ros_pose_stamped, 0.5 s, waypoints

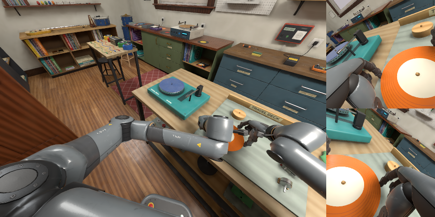R 485 -302 39, 2 12 -99, 100 -4 1, 49, tips 16 2 123, 28 90 125, 6 44 75, -13 40 67. L 472 -128 38, 4 -11 -99, -98 -19 -1, 49, tips 15 -2 123, 28 -90 125, 6 -44 75, -13 -40 67. Base. Camera 129 18 514, 68 16 -72, 23 -97 0
right_pose: {position: {x: 0.4850, y: -0.3019, z: 0.0386}, orientation: {x: -0.718, y: -0.693, z: -0.047, w: 0.038}}
right_gripper: {position: 0.0485}
right_thumb: {thumb_x: 0.0158, thumb_y: 0.0020, thumb_z: 0.1231}
right_index: {index_x: 0.0275, index_y: 0.0902, index_z: 0.1250}
right_middle: {middle_x: 0.0056, middle_y: 0.0438, middle_z: 0.0749}
right_ring: {ring_x: -0.0131, ring_y: 0.0402, ring_z: 0.0667}
left_pose: {position: {x: 0.4717, y: -0.1279, z: 0.0384}, orientation: {x: 0.770, y: -0.636, z: 0.051, w: 0.032}}
left_gripper: {position: 0.0487}
left_thumb: {thumb_x: 0.0154, thumb_y: -0.0019, thumb_z: 0.1234}
left_index: {index_x: 0.0276, index_y: -0.0904, index_z: 0.1247}
left_middle: {middle_x: 0.0056, middle_y: -0.0437, middle_z: 0.0751}
left_ring: {ring_x: -0.0131, ring_y: -0.0404, ring_z: 0.0669}
base: {forward: 0.0000, left: 0.0000, turn_left: 0.000}

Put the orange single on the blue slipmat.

right_pose: {position: {x: 0.4841, y: -0.2977, z: 0.0431}, orientation: {x: -0.718, y: -0.693, z: -0.053, w: 0.035}}
right_gripper: {position: 0.0478}
right_thumb: {thumb_x: 0.0182, thumb_y: 0.0027, thumb_z: 0.1242}
right_index: {index_x: 0.0271, index_y: 0.0895, index_z: 0.1249}
right_middle: {middle_x: 0.0056, middle_y: 0.0439, middle_z: 0.0742}
right_ring: {ring_x: -0.0131, ring_y: 0.0402, ring_z: 0.0668}
left_pose: {position: {x: 0.4723, y: -0.1310, z: 0.0439}, orientation: {x: 0.766, y: -0.640, z: 0.052, w: 0.033}}
left_gripper: {position: 0.0473}
left_thumb: {thumb_x: 0.0193, thumb_y: -0.0034, thumb_z: 0.1242}
left_index: {index_x: 0.0272, index_y: -0.0896, index_z: 0.1247}
left_middle: {middle_x: 0.0056, middle_y: -0.0437, middle_z: 0.0752}
left_ring: {ring_x: -0.0132, ring_y: -0.0404, ring_z: 0.0670}
base: {forward: -0.0003, left: 0.0000, turn_left: 0.000}
